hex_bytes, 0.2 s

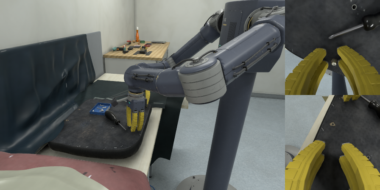R -3 468 954, 2 64 -77, -100 -2 -4, 31. L -33 478 744, -5 100 -2, -38 0 92, 20. Camera 563, 0 39 92, 100 -1 0

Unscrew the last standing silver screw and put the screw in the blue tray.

800800800800800800BA87F98597FC7B1804DC2D33
